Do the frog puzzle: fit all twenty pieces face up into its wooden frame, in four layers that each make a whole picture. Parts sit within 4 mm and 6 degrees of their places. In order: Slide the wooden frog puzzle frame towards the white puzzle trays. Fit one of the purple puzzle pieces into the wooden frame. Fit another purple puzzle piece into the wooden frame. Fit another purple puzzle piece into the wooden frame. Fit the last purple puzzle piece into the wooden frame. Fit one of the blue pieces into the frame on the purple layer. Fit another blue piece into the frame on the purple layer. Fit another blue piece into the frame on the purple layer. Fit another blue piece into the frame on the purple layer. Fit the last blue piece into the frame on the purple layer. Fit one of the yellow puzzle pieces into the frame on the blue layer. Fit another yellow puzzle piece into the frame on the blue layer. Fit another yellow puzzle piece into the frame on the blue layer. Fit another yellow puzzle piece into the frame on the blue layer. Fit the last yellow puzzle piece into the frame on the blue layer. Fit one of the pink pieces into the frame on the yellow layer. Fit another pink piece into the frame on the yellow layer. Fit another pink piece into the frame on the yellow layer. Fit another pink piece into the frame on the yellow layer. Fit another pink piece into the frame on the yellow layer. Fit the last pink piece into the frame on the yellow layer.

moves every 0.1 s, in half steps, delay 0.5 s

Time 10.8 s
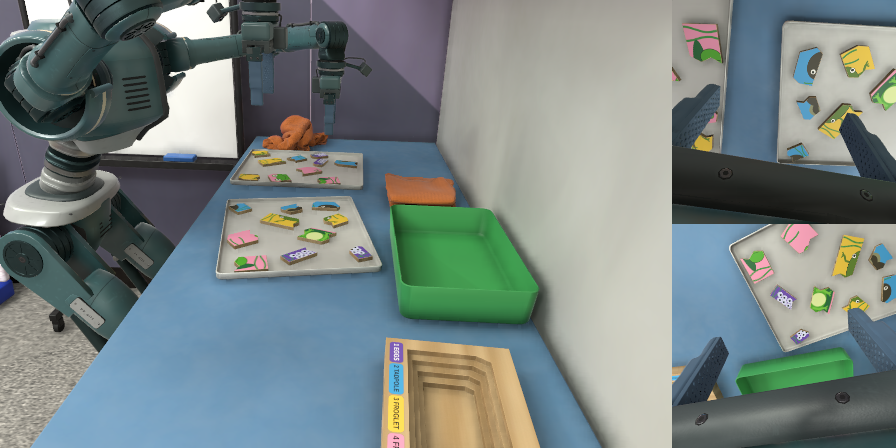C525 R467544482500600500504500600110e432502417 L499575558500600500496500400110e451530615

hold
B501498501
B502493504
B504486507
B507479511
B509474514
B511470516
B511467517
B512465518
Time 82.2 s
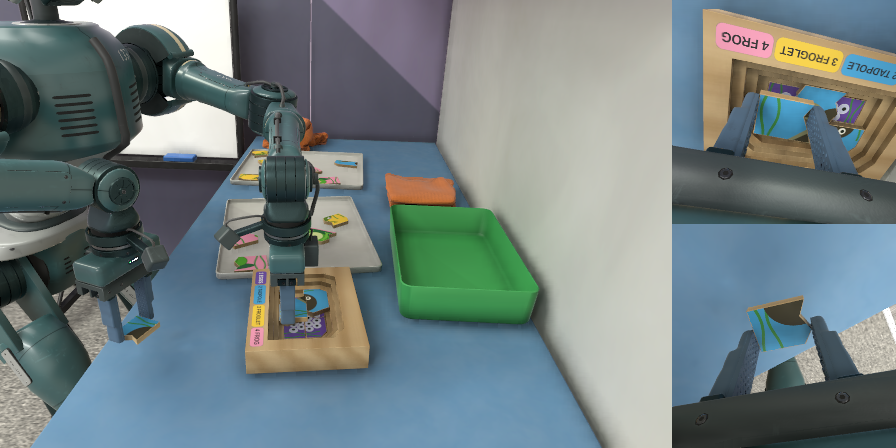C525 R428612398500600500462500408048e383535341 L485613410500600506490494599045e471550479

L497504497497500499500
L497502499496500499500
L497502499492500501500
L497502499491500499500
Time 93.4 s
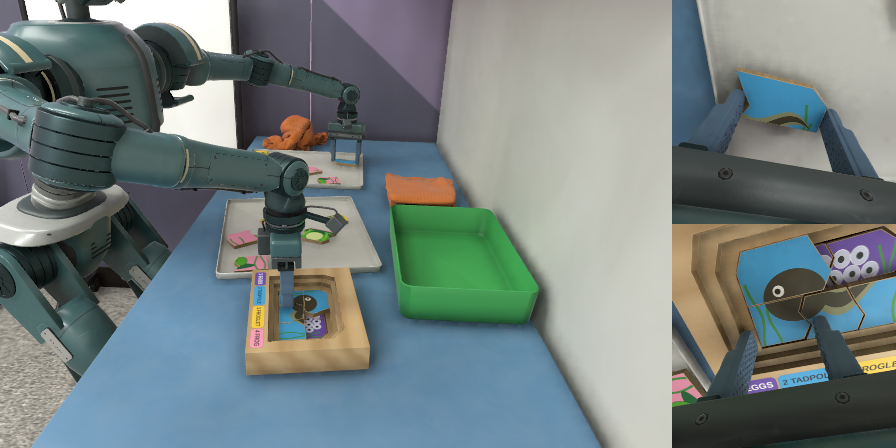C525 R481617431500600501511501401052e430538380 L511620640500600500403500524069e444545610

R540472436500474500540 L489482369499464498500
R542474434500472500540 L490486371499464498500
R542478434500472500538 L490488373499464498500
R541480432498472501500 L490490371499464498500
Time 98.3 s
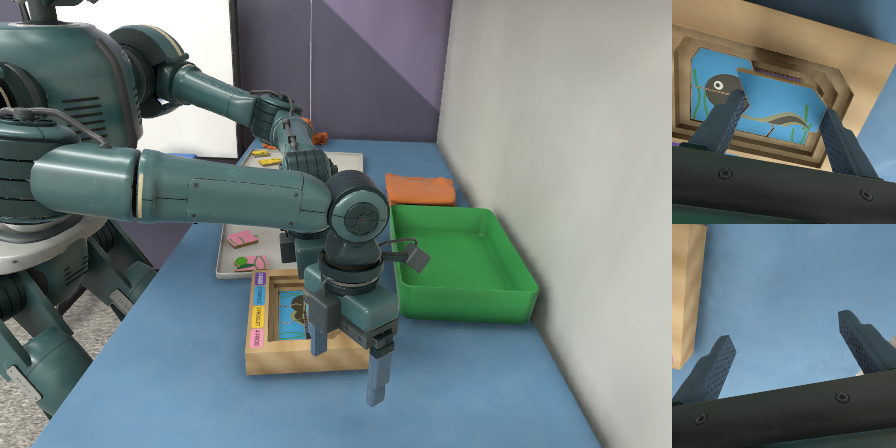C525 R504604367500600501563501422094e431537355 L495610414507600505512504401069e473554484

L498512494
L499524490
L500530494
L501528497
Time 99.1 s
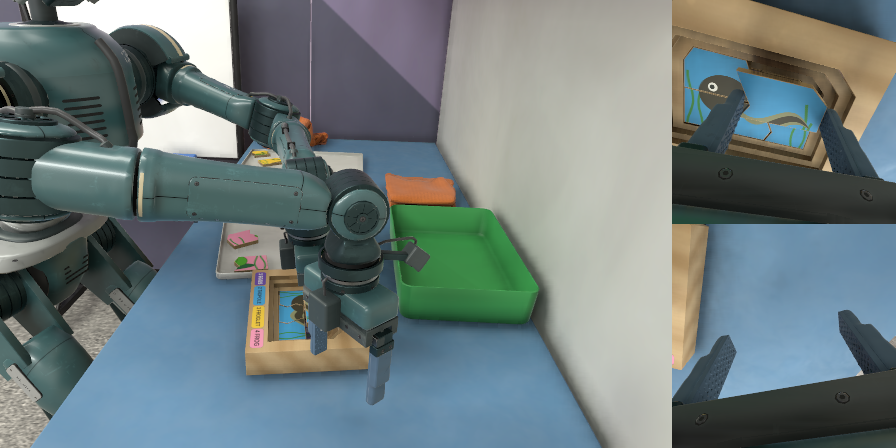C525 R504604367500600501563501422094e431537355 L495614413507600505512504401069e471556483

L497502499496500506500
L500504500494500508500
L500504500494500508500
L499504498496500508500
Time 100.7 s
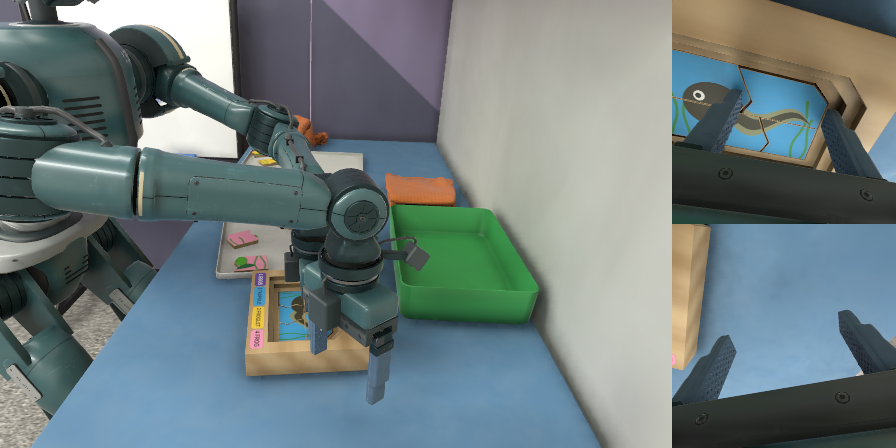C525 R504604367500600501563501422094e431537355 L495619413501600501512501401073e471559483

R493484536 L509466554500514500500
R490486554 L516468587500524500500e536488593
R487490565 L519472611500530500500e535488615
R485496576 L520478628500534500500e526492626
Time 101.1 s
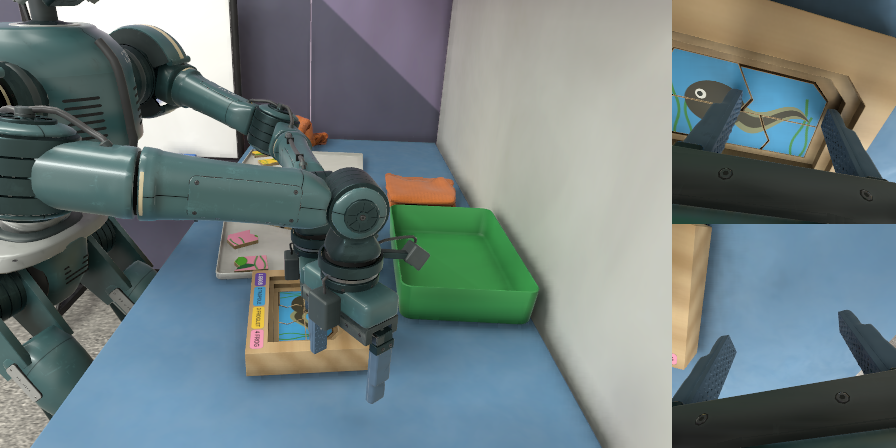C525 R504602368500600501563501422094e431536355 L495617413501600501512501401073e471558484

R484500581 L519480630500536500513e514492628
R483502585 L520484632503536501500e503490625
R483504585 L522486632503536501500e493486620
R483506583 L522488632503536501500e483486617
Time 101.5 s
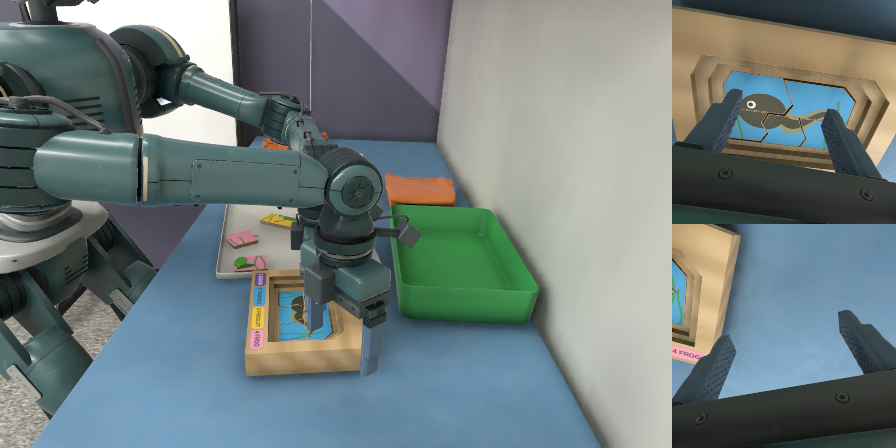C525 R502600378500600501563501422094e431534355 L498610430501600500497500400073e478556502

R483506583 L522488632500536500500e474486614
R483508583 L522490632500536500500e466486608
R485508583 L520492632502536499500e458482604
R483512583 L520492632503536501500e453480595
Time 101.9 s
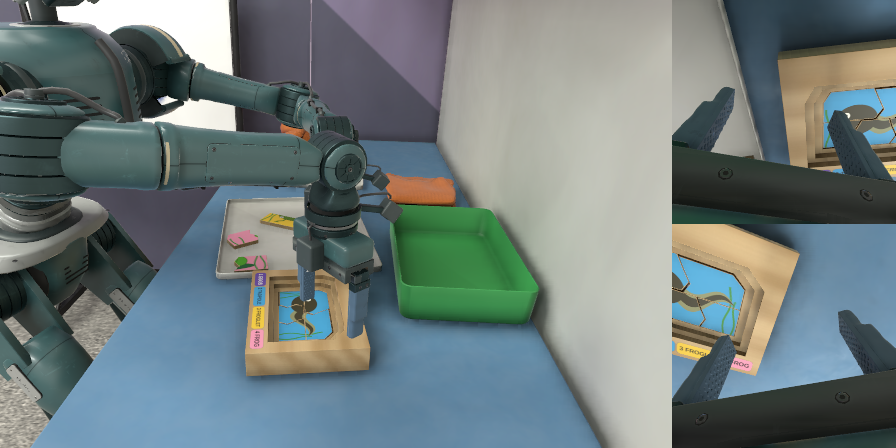C525 R498600396500600500563501422094e434533359 L502607457501600500471501404086e479554529

R483512583 L521492630503536501500e450480586
R483512583 L522494632503536501500e446482579
R483514583 L522496632502536499500e443484571
R483514583 L522496632500536500500e444480562
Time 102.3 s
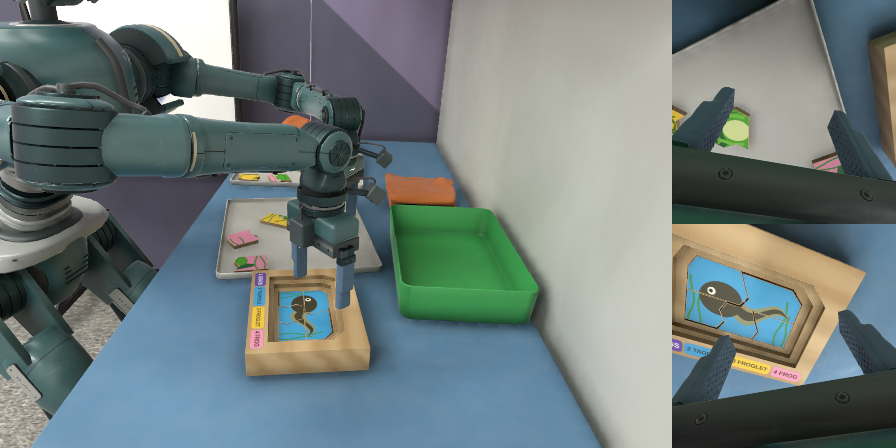C525 R494601413499600500563501422094e438533365 L506604485501600500447501415086e472551553

R485516583 L521496630500536500500
R485516583 L521496630503536501500
R485518583 L522498632503536501500
R482522581 L522500632500538500500
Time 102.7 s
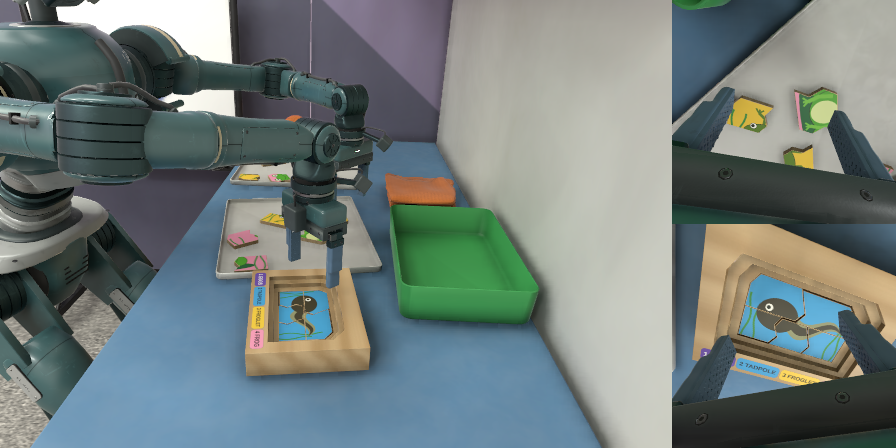C525 R491604431499600500563501422094e443534375 L510603514501600500427501432086e461547570

R483524579 L522502632500538500500
R484524574 L519506630502536499500
R487524565 L520508626502536499500
R489524552 L519510618500534500500
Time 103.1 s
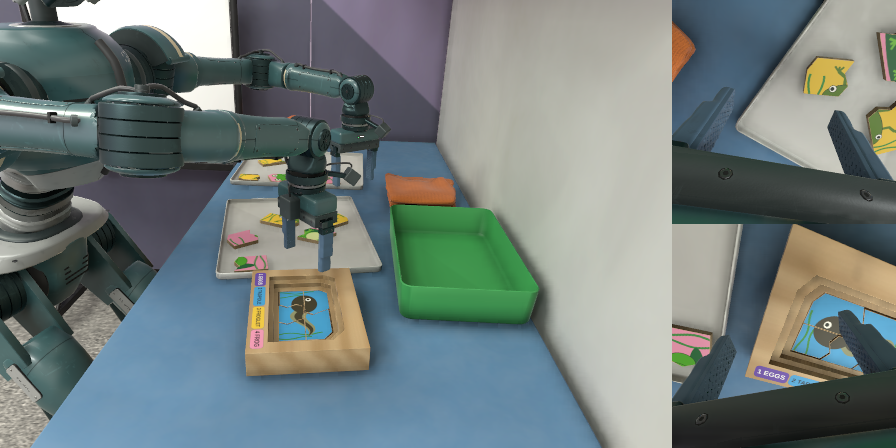C525 R487608449499600500563501422094e448537387 L515602541500600500412500453086e450544580

R492524540 L518514601500530500500
R493522525 L512520570502520499500
R498518513 L507522540502512499500
R499510504 L504514518502506499500
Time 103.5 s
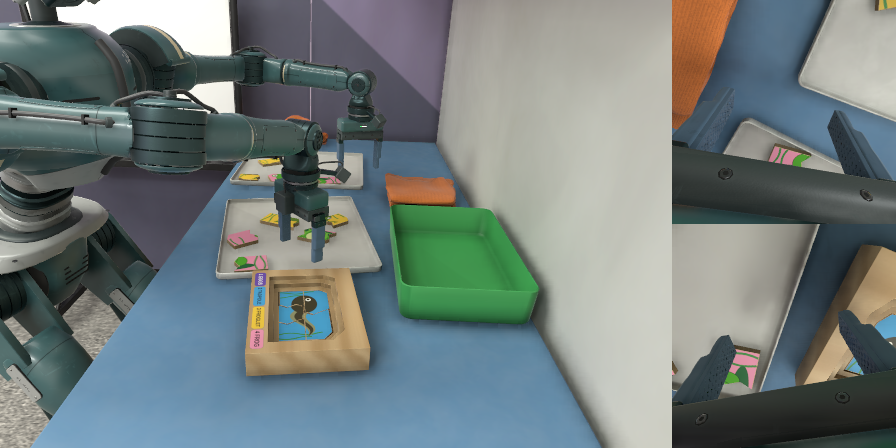C525 R484613464499600500563501422094e450541400 L519603569501600500402501478086e445543583

hold
hold
hold
B500500504
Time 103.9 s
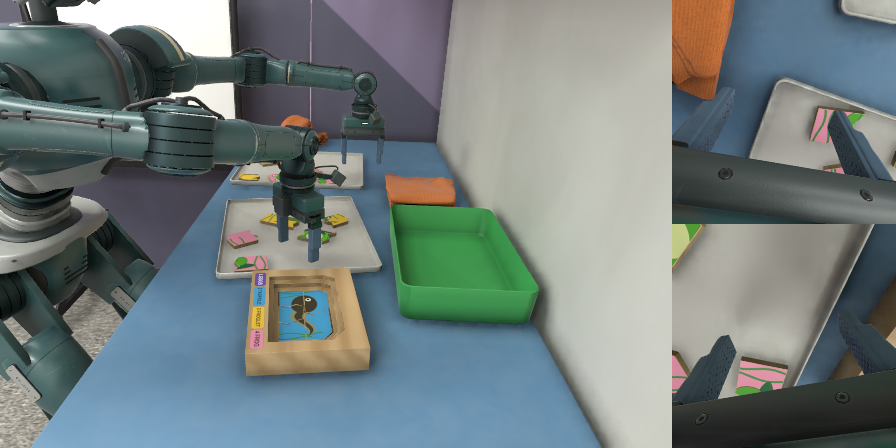C525 R483617470499600500563501422094e450544405 L521607586501600500400501493086e446544582

B500500514
B500500529
B500500545
B500500557
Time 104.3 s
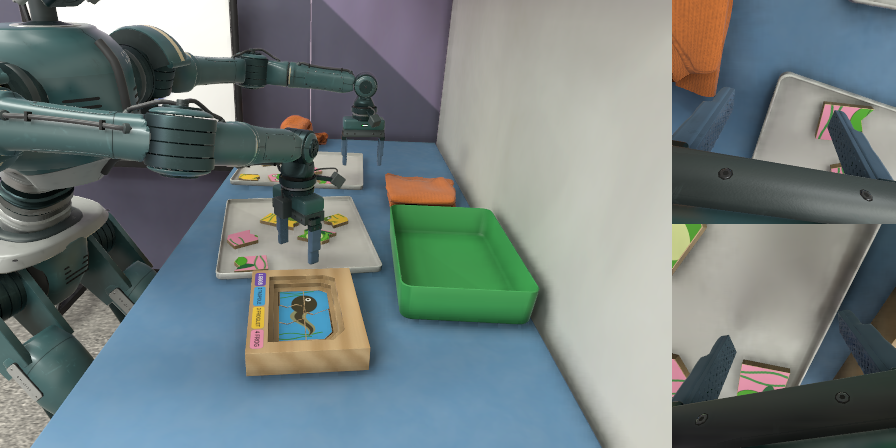C525 R483618471499600501563501422094e450544405 L521607586501600501400501495086e446544582

B500500566
B500500572
B500500574
B501500571
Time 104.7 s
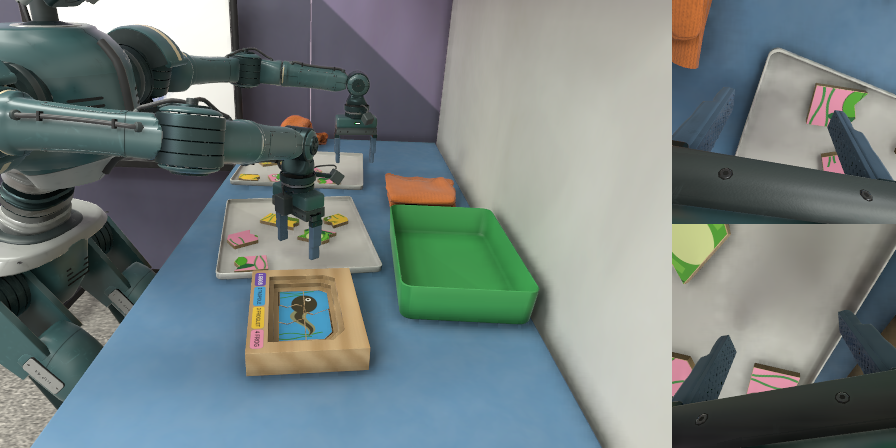C525 R482618479499600501568501427094e455544411 L511607597501600501401501487086e437544587

B501500565
B500500556
B500500544
B500500530
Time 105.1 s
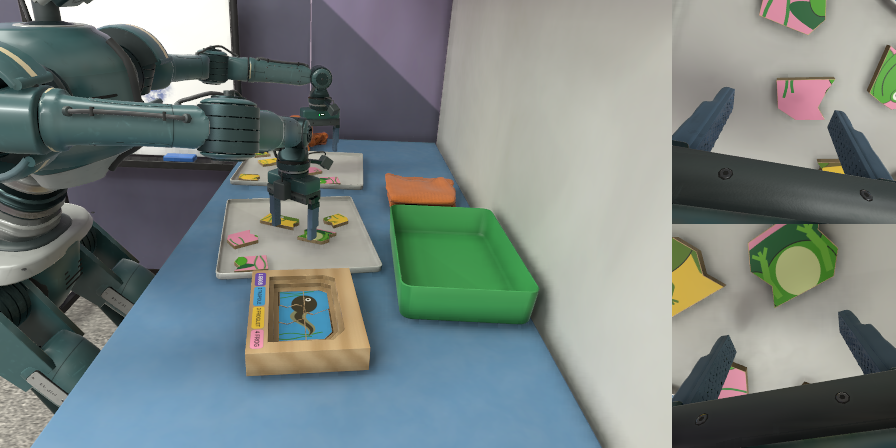C525 R477618500499600500582501443094e464544428 L482607622501600501406501467086e411544597

B500500514
hold
hold
hold
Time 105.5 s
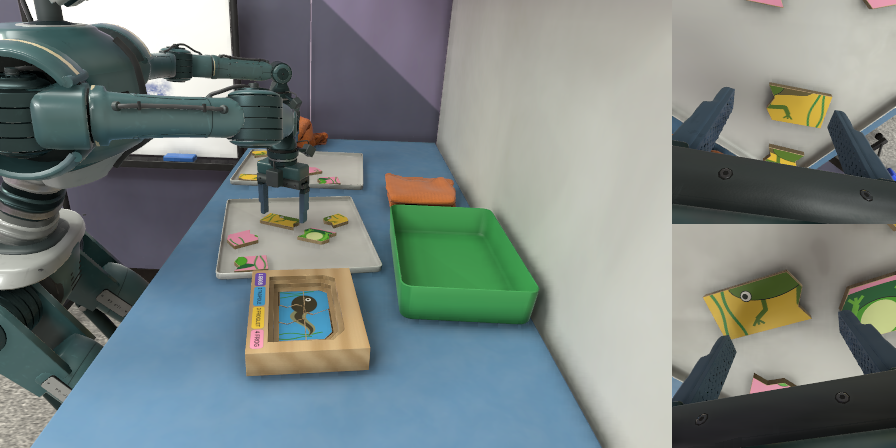C525 R470618517499600500590501457094e469544444 L454607638501600501413501451086e388544601

hold
hold
R498514501 L501516502500502500500
R496526501 L499532504
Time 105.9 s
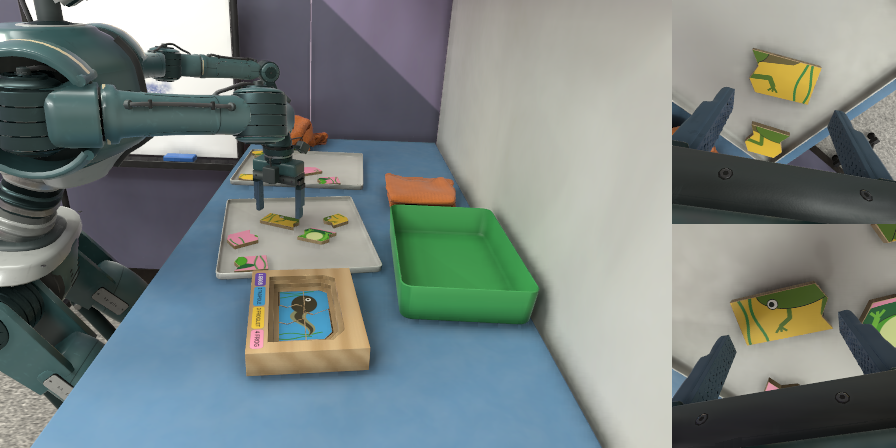C525 R469618519499600500591501460094e470544446 L450607639501600501414501449086e385544601

R499528503 L499542504500504500500
R501520502 L501540502
R500514500 L501538502
R500506500500500500483 L500536500
R500502500 L500530500
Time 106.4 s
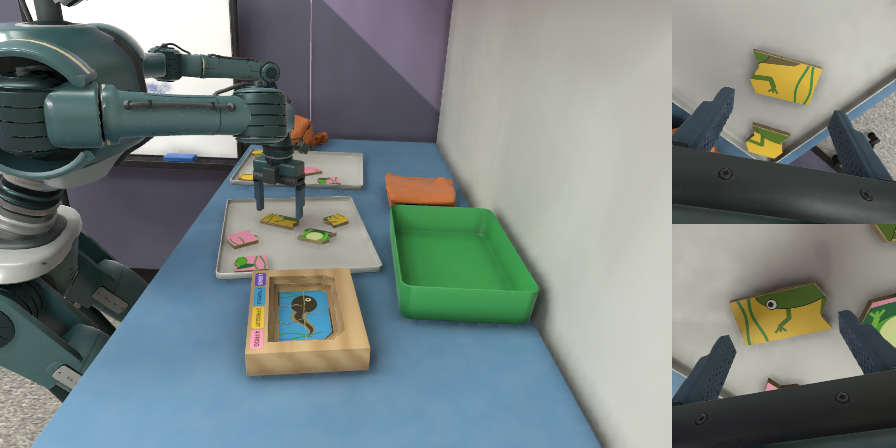C525 R468620519499600500591501459094e470545446 L450609640500600501413501450086e386545601

L500522500
L500516500498500501500
L500514500
L500510500
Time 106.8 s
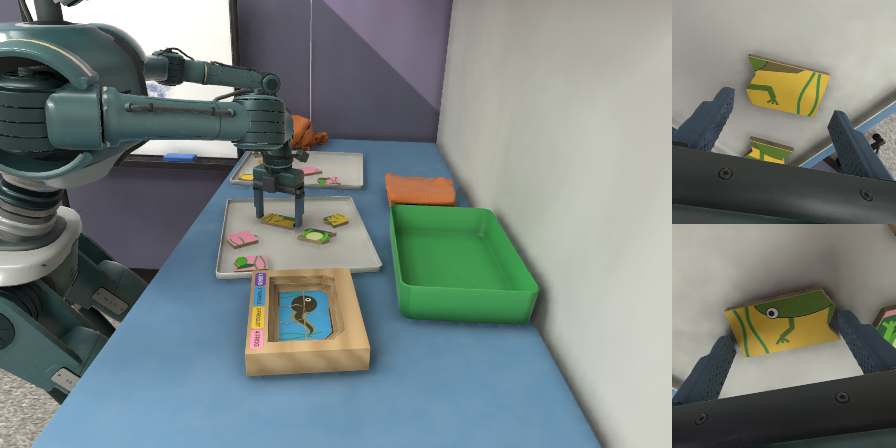C525 R468623519499600500591501460094e469547447 L450618640500600501413501451086e387548601

L500506500
hold
hold
L502500499500500500482
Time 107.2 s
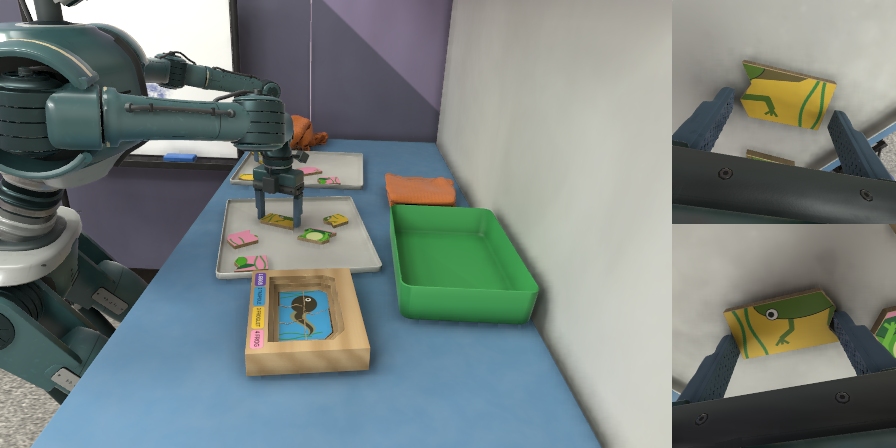C525 R468624519499600500591501460086e469547447 L450622640500600500413500451086e389549600

hold
hold
hold
hold
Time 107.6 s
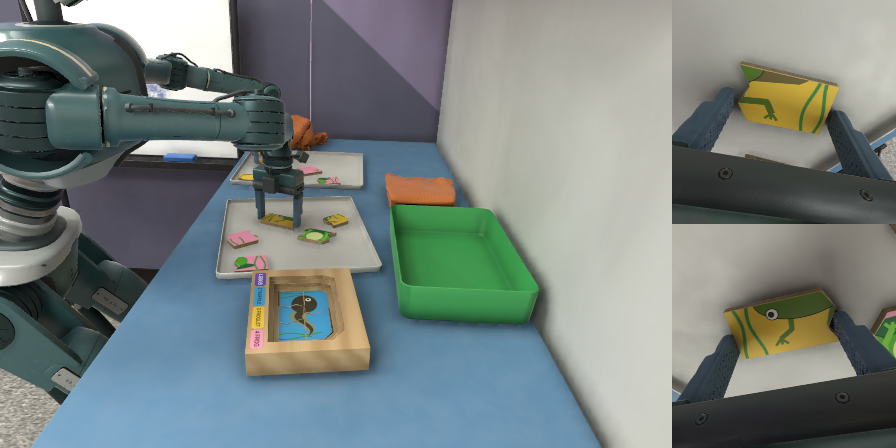C525 R468624519499600500591501460086e469547447 L450623640500600500413500451086e389550600

hold
R500492500 L499484498
R502484499 L501468491
R504472494500502500500 L509458461502492499500
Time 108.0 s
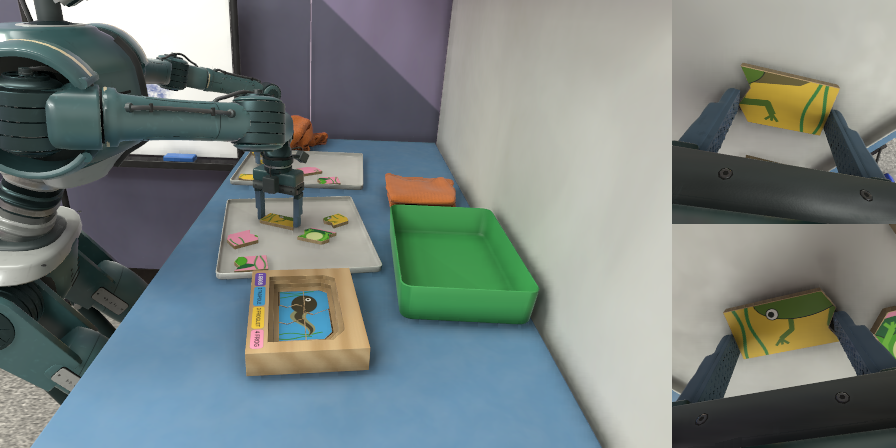C525 R468624519499600500591501460086e469547447 L450623640500600500413500451077e389550600

R509466489500504500500 L516462427502484499500
R520464477500508500500 L524466398500478500500
R533466464500514500500 L527472382498474501500
R543468452500518500500 L529478375500472500500
R549470444500520500500 L528482373500472500500
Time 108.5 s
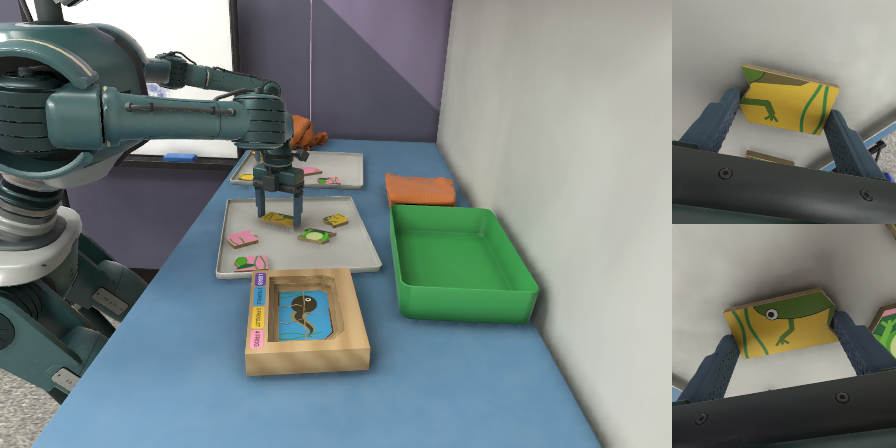C525 R469621519499600500591501459086e470545446 L450619639500600500413500451077e386548601

R552474441500520500500 L530486371498472501500e525498498
R554476440500522500500 L530486373498472501500
R552478441500522500500 L530486373497472499500
R552478441498522501500 L528490373499472498500
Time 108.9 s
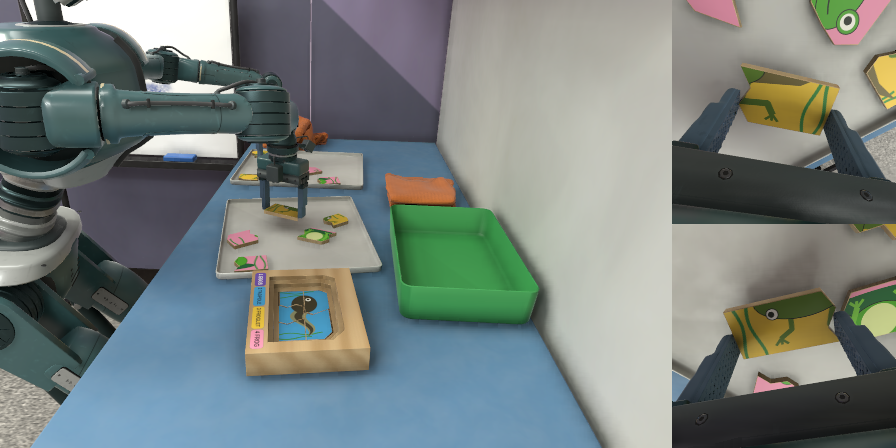C525 R474614513499600500588501452086e473541438 L456613617500600501423501437077e383546601

R554480438498522501500 L530490373500472500500
R556482438500522500500 L531490374498472501500
R554484438500522500500 L531492374498472501500
R554484440500522500500 L530494373499472498500
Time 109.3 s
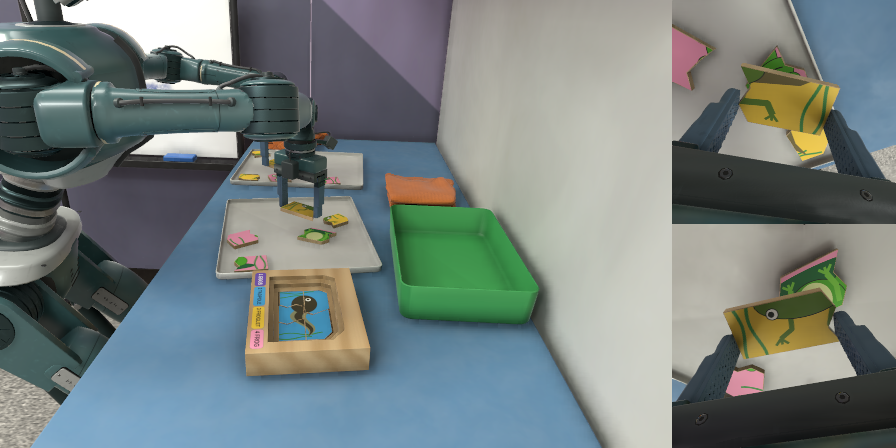C525 R485608501499600501579501439086e477537426 L462610590500600501437501423077e390547600

R554484440500522500500 L530494373499472498500e587514457
R554486438499522498500 L530494373498472501500
R556488438499522498500 L530494373498470501500
R556490438500522500500 L530496373498470501500
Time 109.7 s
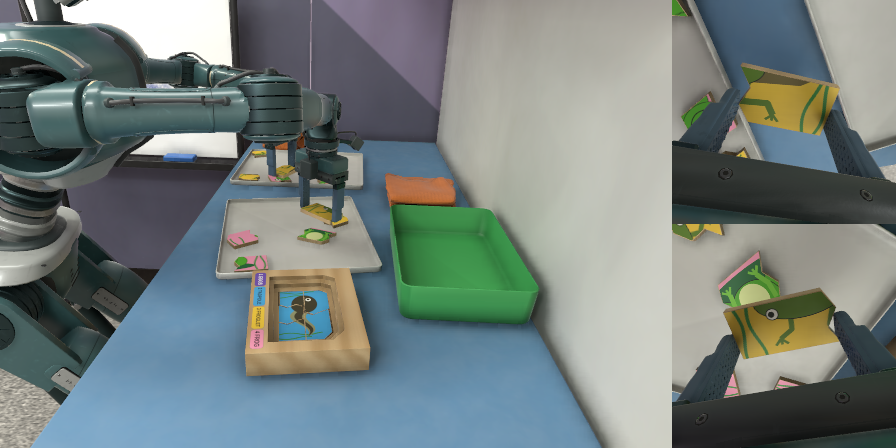C525 R496604488499600500569501427086e478535415 L469607563500600501454501411077e404551596

R554490438500522500500 L530498373497472499500
R554492438500524500500 L530498373499472498500
R556494438500524500500 L530500373499472498500e572506405
R554496438500522500500 L530502373498472501500
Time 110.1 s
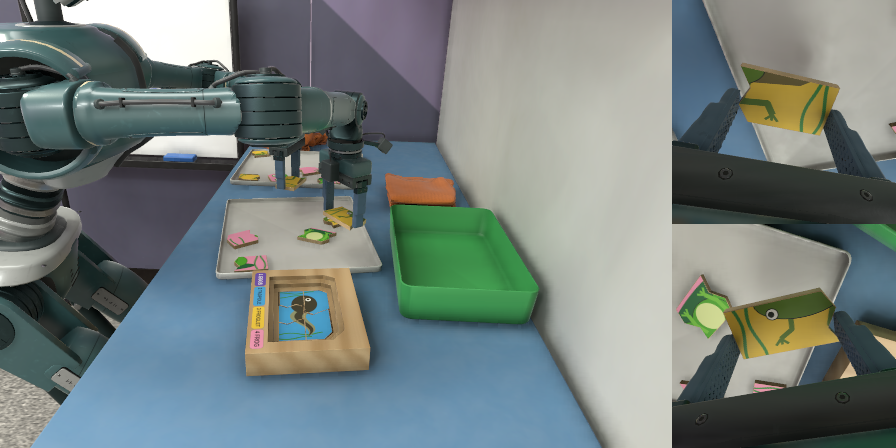C525 R508601475500600500556500417086e478534406 L475606535500600501472501404077e423555585

R549500444498520501500 L530504373498472501500
R545504450498518501500 L528506373497474499500
R537508459499516498500 L528510384499476498500
R529512467499512498500 L522514400500478500500
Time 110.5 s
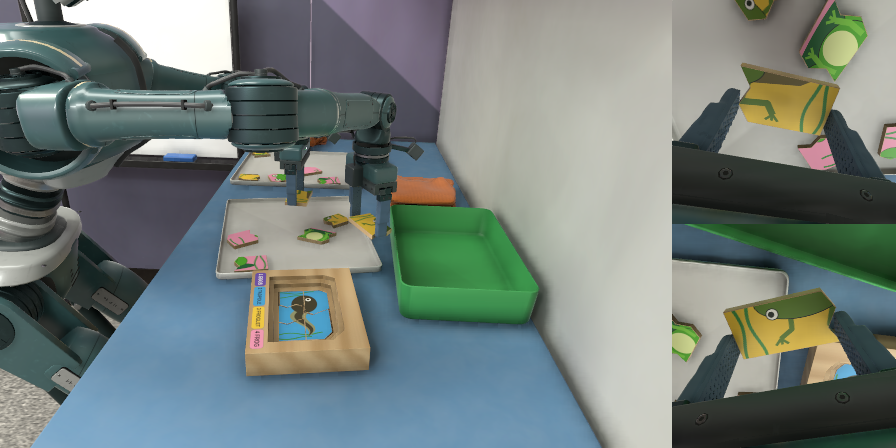C525 R519599462500600501541501409086e477534400 L482606508500600501493501400077e440558566

R519514479 L517520429498484501500
R510514491500504500500 L510520459497492499500
L505514484499496498500
hold
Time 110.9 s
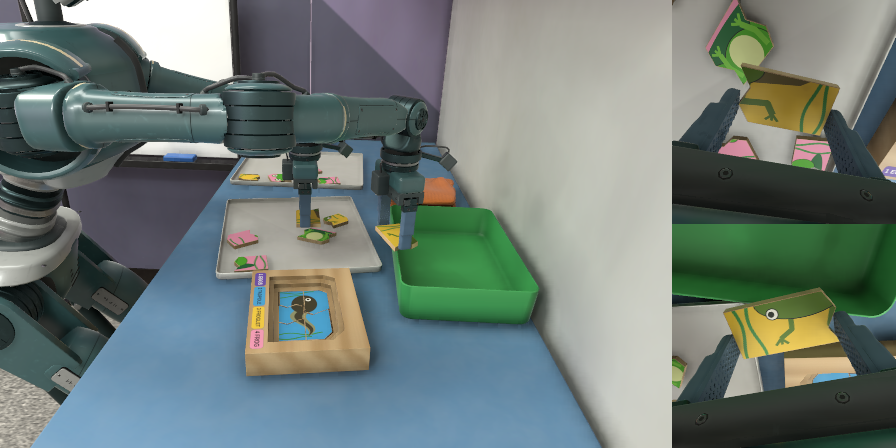C525 R530600451499600500527501404086e477535398 L488607481500600500513500401077e450559542

hold
hold
R500500500 B500499499
B498494497
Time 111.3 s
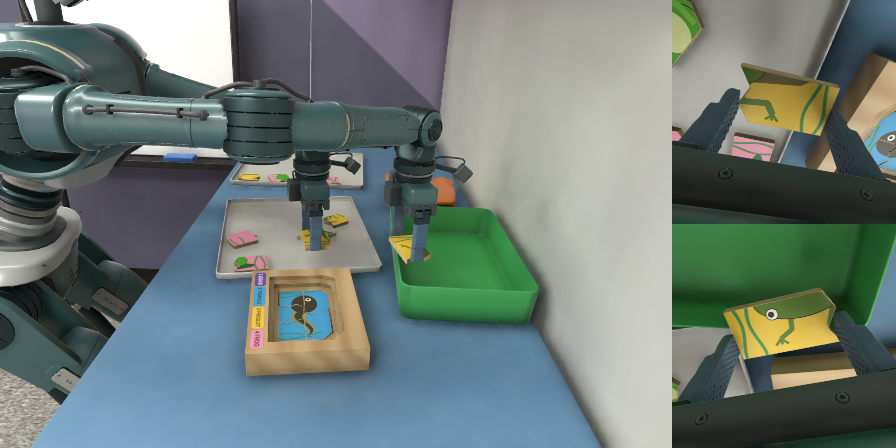C525 R533602447500600500522500403086e477537398 L491611468500600500523500403077e452560532

B496488495
B494482493
B493476491
B491471489
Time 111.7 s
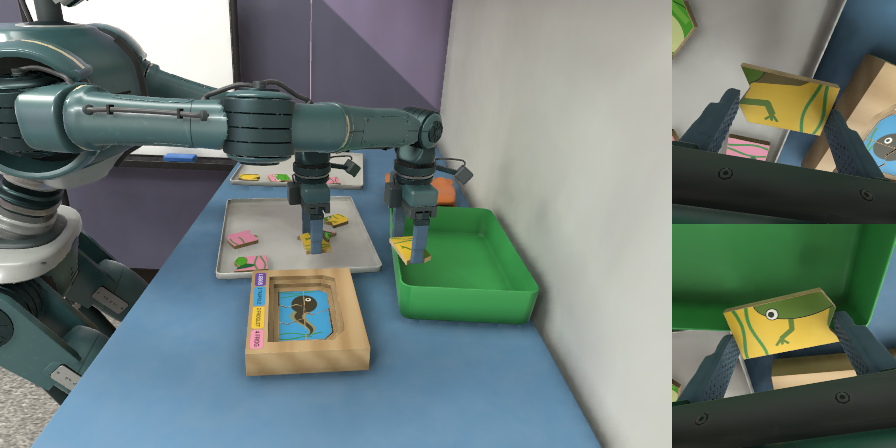C525 R533602447500600500522500403086e477537398 L491611468501600501523500403077e452560531

B490468487
B489466486
B488465485
B488464485
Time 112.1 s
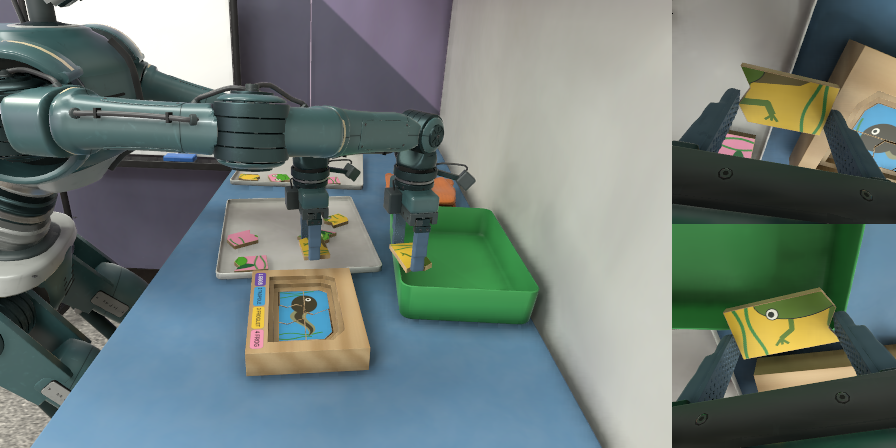C525 R532602436500600500520500402086e475537389 L491611459501600500521500402077e452560523

B489465486
B490468487
B491472488
B492476490
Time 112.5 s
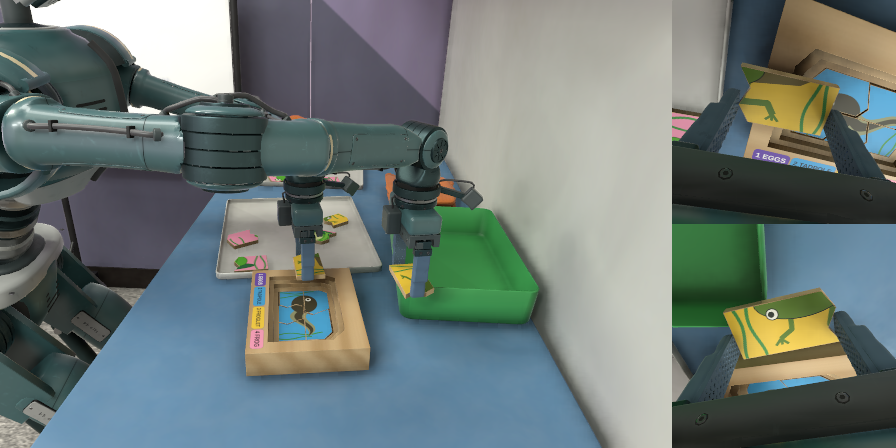C525 R529602415500600500516500401086e470537370 L488611439500600501517500401077e453560505

B494480492
B496486495
B498493497
hold
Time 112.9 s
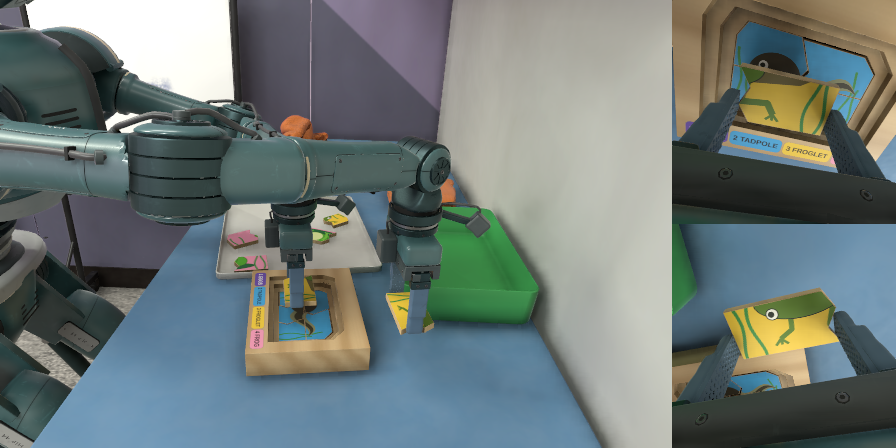C525 R525602395500600501512501401086e464537352 L486611420501600501513501401077e453560487

hold
hold
hold
R500500500
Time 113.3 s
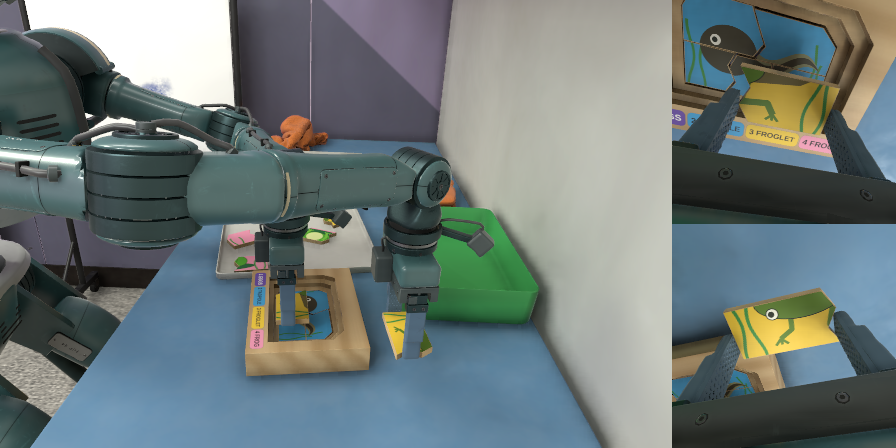C525 R523602385500600501511501401086e461537344 L484611411501600501511501401077e452560479

hold
hold
L498518494
L496534489
L497532490
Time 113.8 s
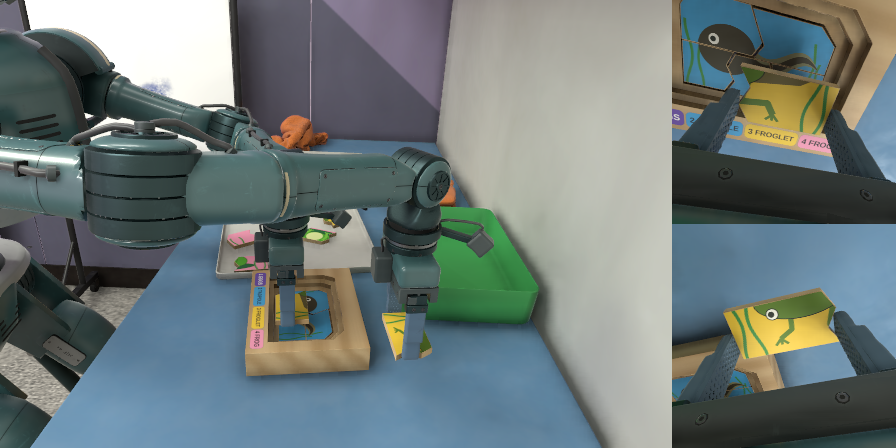C525 R523602386500600500511500401086e461537344 L484611412501600500511500401077e452560479

L501518496
L499510498
L497504497
L497500497
L497500497
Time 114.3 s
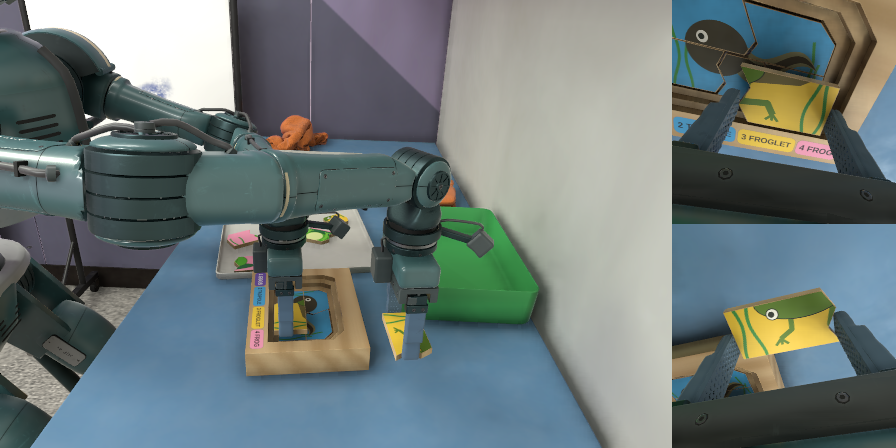C525 R523602385500600500511500401086e461537344 L484616410501600501511501401077e451563478

hold
L497502499
hold
L497502499499500503500
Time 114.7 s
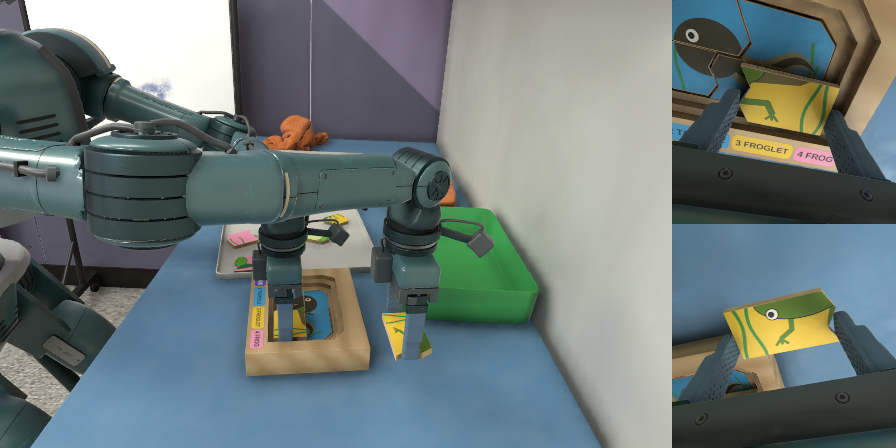C525 R523602386500600500511500401086e461537344 L483617410501600501511501401077e451563477

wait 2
L497500499500500500510
L497500499500500500505
L497498499
hold
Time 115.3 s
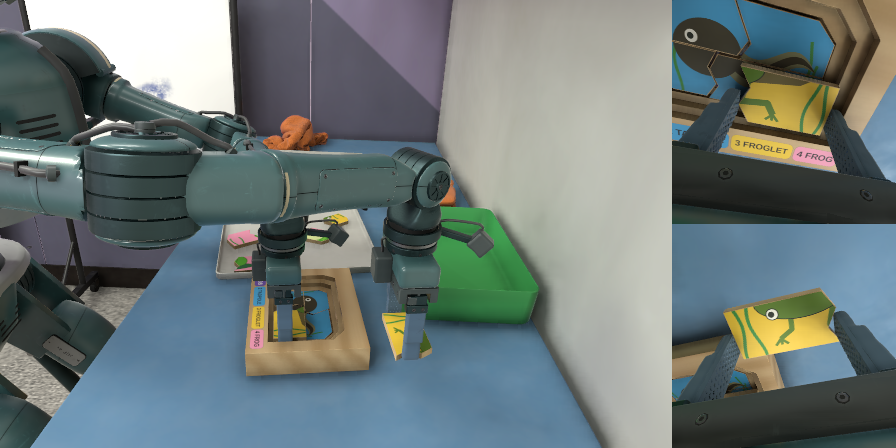C525 R523602386500600500511500401086e461537344 L483617410500600500511500401077e451564477

R500498500
R499494503 L499488498
R494490506 L499478503
R485488513 L495472525500506500500
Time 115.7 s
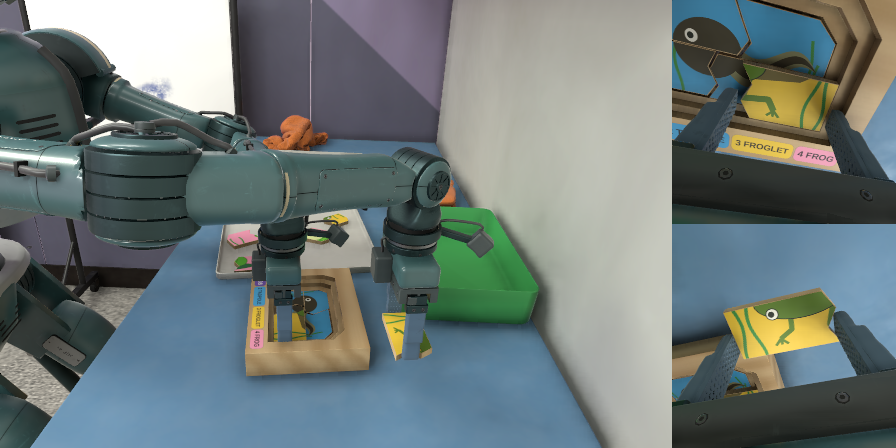C525 R523602386500600500511500401086e461537344 L483617410500600501511501401082e451564477

R478488522 L489472552500514500500
R470490531 L483474583500520500500
R462494538498500501500 L478480606500526500500e490490611
R456500546 L474486620500530500500
R450504552 L474490626500532500484
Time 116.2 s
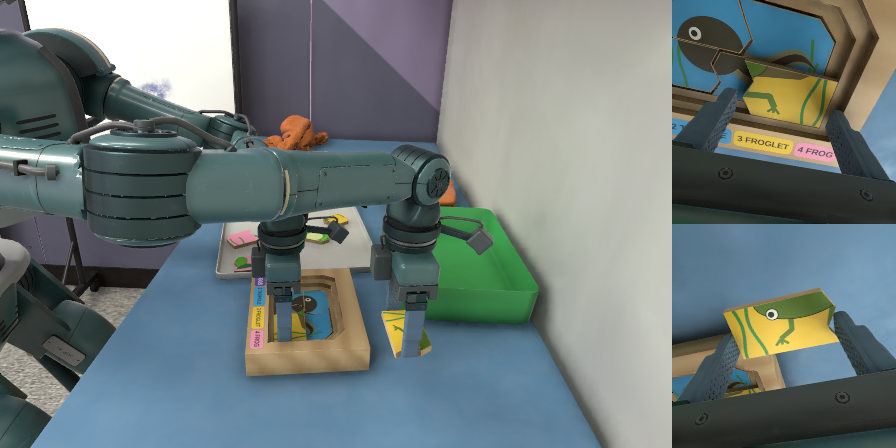C525 R522601386500600500511500401086e461536343 L483614410500600501510501401082e452562479

R448506553 L472492627503532501500
R446508553 L472494627503532501500
R446510555498500501500 L472494627503532501500
R446512555 L472496627500532500500
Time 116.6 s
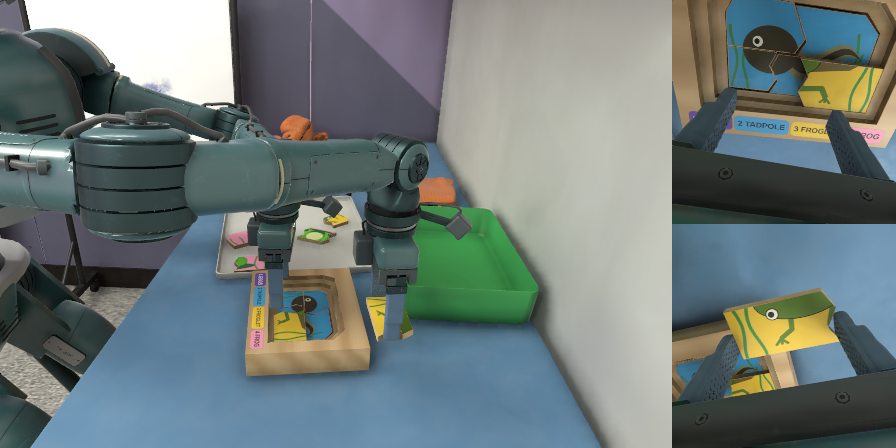C525 R515599393500600500511500401086e461534343 L479610429501600500494500400082e449561501

R446514555 L471498625500534500500e418476598
R448516553500500500500 L471500625503534501500e413470589
R448518553 L471498625503532501500
R449520550 L473500624503532501500
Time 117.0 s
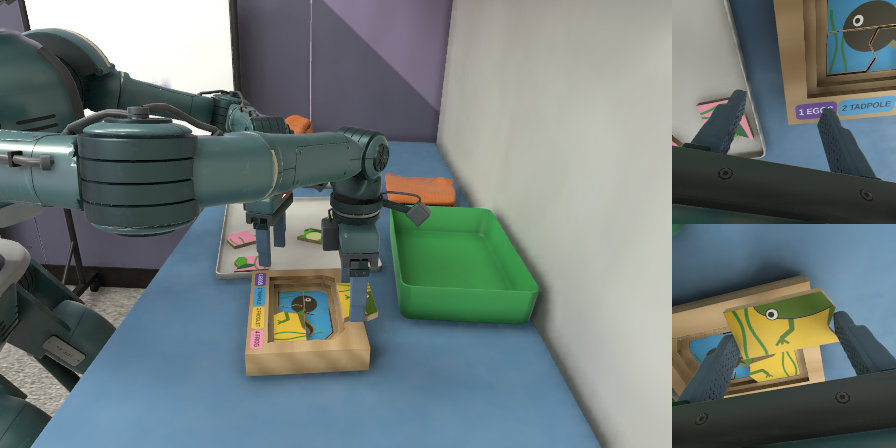C525 R504601404500600499511499401086e462534345 L473608455501600500471501404066e438559525

R453520544498500501500 L473500624503532501500
R460520540 L473500624503532501500
R471520533 L473502624500532500500
R478520524 L471504625500532500500
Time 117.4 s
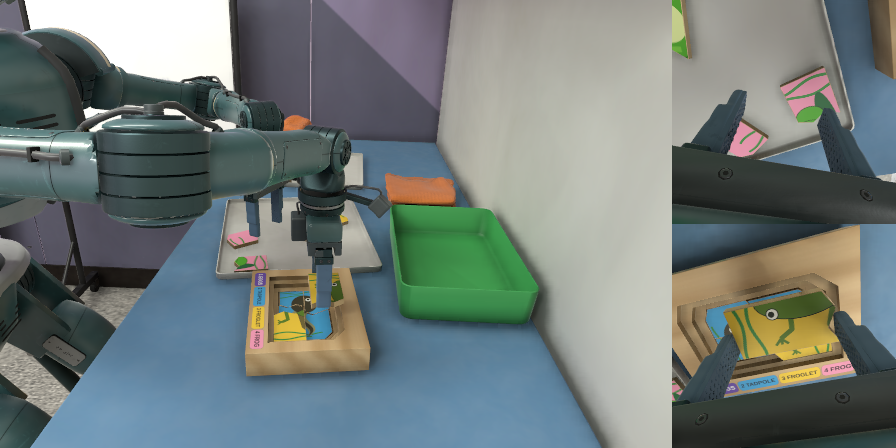C525 R493604416500600498511498401086e463535350 L466607482501600500449501414066e420553545

R486518515 L471502625503534501500
R492516507 L473502624503534501500
L475504624500532500500
L473506624500532500500
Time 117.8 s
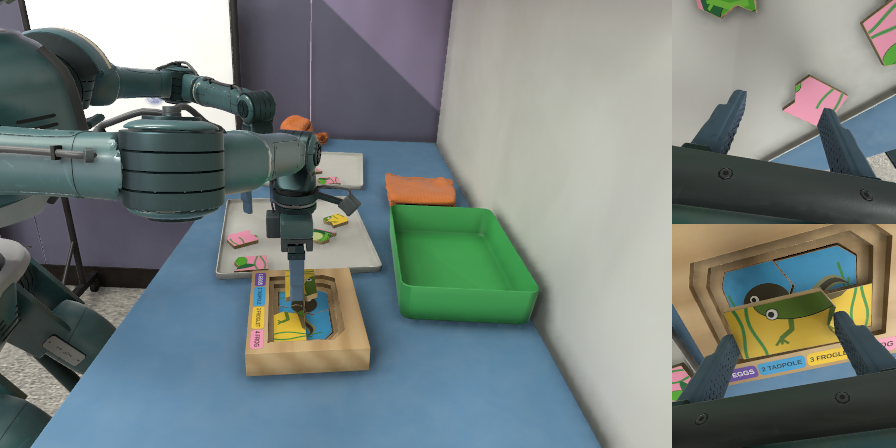C525 R483608425500600497511497401086e464537357 L460607508501600501430501428066e399547555

L471506625501534502500
R500500500 L473506624501534502500
L472508622500532500500
L472510622502532499500
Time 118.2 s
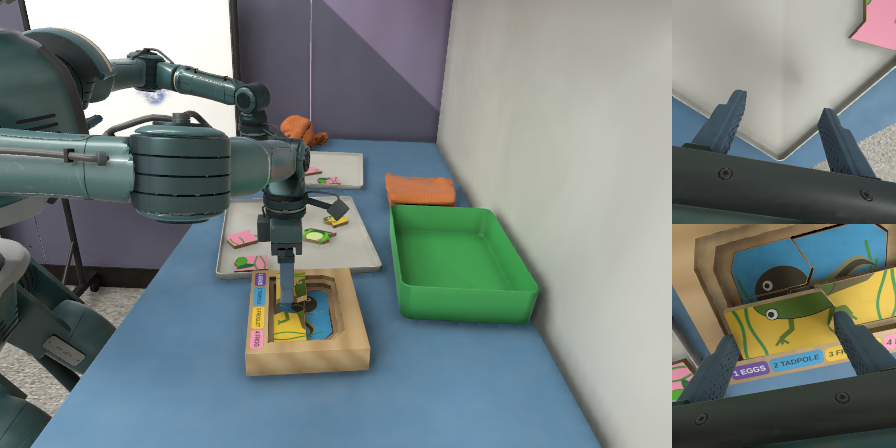C525 R481612428500600497511497401086e464538358 L454607535501600501416501446066e382541558

L472514622502534499500
L474516620500532500500
L477518610500530500500
L481522592500526500500
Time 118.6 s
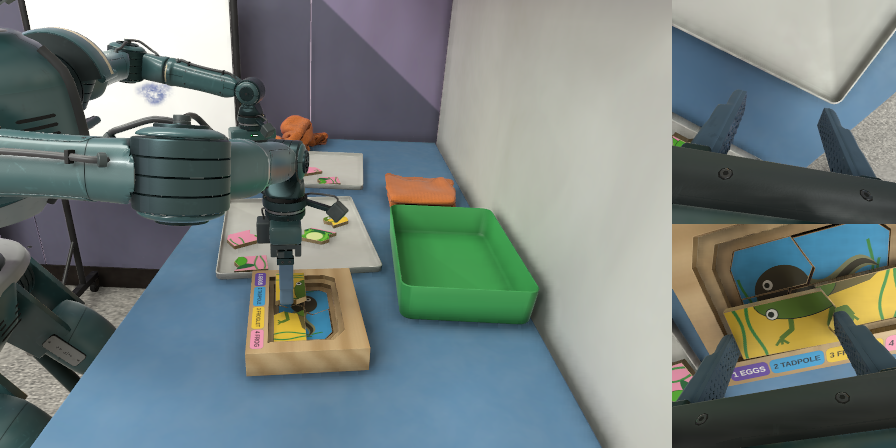C525 R481612428500600497511498401086e464538358 L448609562500600500405500468066e374538558

L487522565502518499500
L491522539503510501500
L497514516501506502500
L499506504500502500500
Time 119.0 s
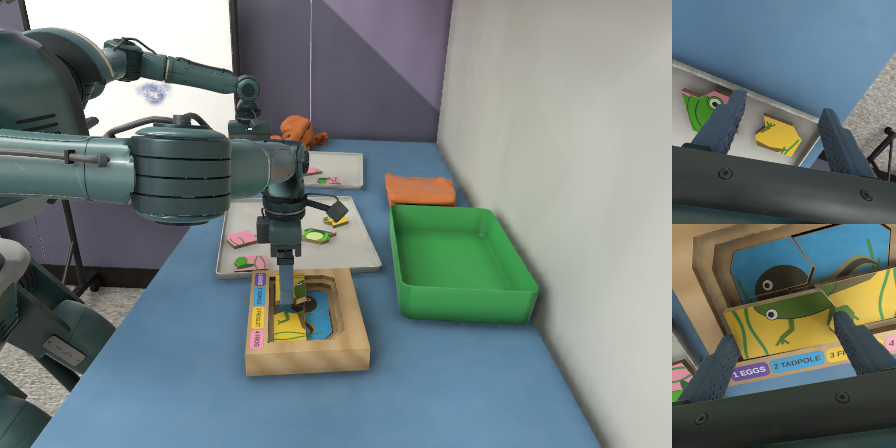C525 R480612428500600497511498401086e464538358 L442611588501600500401501490066e376539558

hold
hold
R498510501 L500518500502502499500
R496518501498498501500 L498536501
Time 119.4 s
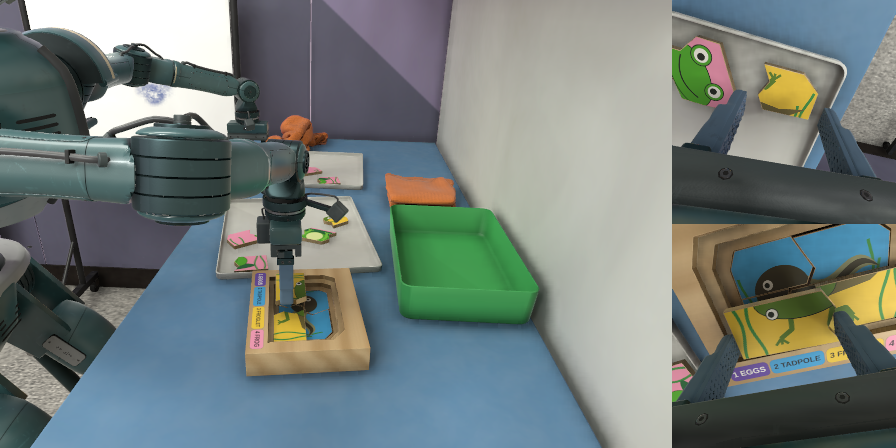C525 R480612428500600497511497401086e464538358 L439616600500600501400500501066e380541558

R496520501 L498536501
R499516503 L498524501
L500514500
R499504503502500499500 L500508500500500500485
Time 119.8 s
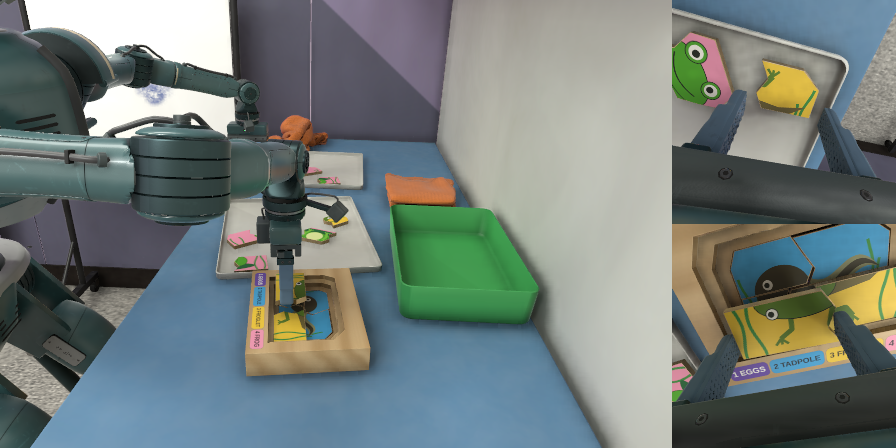C525 R480612428500600497511497401086e464539358 L439616600501600501400501502066e380542558

R498502501504500499500
R498502501504500501500
R500504500504500501500
R500506500
